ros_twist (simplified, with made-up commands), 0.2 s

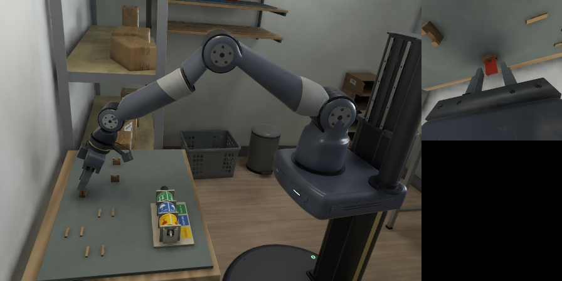R 747 -143 55, 40 -4 -91, 11 99 0, 40. Base. Camera 698 764 625, -31 -85 -43, -95 30 9

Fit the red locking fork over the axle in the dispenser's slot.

twist: {linear: {x: 0.000, y: 0.000, z: 0.000}, angular: {x: 0.00, y: 0.00, z: 0.00}}
gripper: {position: 0.000}
cmd_vel: {linear: {x: 0.000, y: 0.000}, angular: {z: 0.00}}
